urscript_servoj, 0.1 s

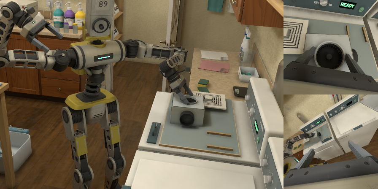R joints 48 101 10 98 -42 92 1, 296 -359 480, 58 59 -56, 58 -78 -23, 110. L joints 75 63 -76 126 -137 96 90, 469 309 133, 56 36 -75, 53 -85 0, 97. Torso joints 469. Base. Camera 1615 -921 896, -71 57 -42, 60 80 5
servoj([0.8336, 1.7639, 0.1740, 1.7175, -0.7245, 1.6073, 0.0100]) # right
rq_move(0) # right
servoj([1.3056, 1.0982, -1.3209, 2.1963, -2.3936, 1.6781, 1.5705]) # left
rq_move(31) # left
set_torso([0.469])
set_base([0.000, 0.000, 0.0000])

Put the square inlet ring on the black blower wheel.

servoj([0.8345, 1.7633, 0.1737, 1.7177, -0.7248, 1.6077, 0.0104]) # right
servoj([1.2822, 1.0987, -1.3338, 2.1943, -2.4206, 1.6593, 1.5828]) # left
rq_move(42) # left
